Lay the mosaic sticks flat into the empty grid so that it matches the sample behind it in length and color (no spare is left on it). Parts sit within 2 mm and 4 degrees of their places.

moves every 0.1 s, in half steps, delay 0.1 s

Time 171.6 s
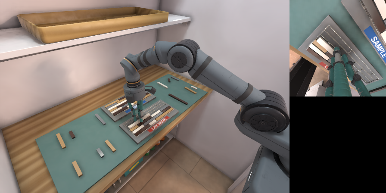C537 R500641389512599490432516571024e536545367

R494502495
R493504496499500501500
R496504502497500503500
R494504503
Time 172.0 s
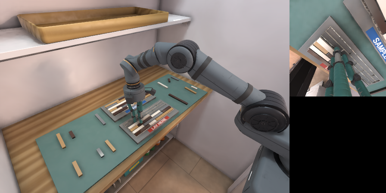C537 R500642388512599489432516571024e536546367

R493502504500500503500
R497502503507500507500
R501500499513498512500
R500500500510498510500
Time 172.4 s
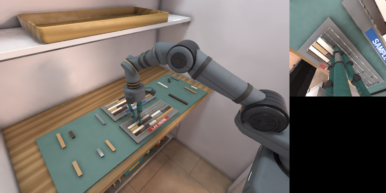C537 R500642389509599490431513572024e537544367

hold
R499502501
hold
R499502501499500501511
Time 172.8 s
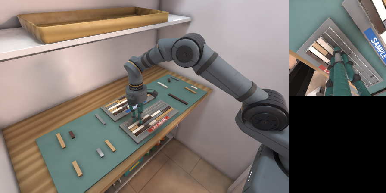C537 R500642389506600495431508572024e539540366

hold
hold
R501502499
R501500499
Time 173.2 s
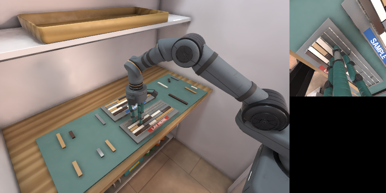C537 R499642389505600494431508572035e539540366

R501492499
R500484500
R500486500
hold
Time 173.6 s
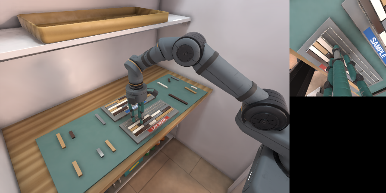C537 R500640389505600494431508572035e539539366

hold
hold
R493490493501508499503
R485482483503518500500
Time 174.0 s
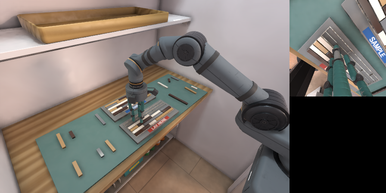C537 R500639389505600494431508572035e540538366

R477484472501526501500
R469492466501534501500
R465496464501538501500
R465498464501540501500
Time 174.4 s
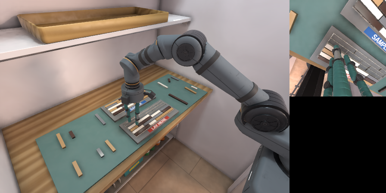C537 R494636382503600495449506586038e538537362

R466498463500538500500
R468500464501538499500
R466500463503538500500
R465500464501538501500
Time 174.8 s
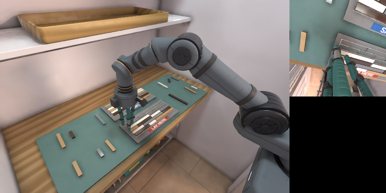C537 R486636374502600495477505597038e533537356

R468500464501538501500
R468500464503538500500
R465500464503538500500
R465500464503538500500
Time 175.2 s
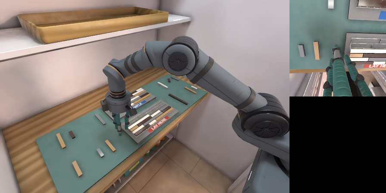C537 R479636366500600496506504600038e529538350

R468500464503538500500
R468500464501538501500
R466500466501538501500
R468502464501538499500
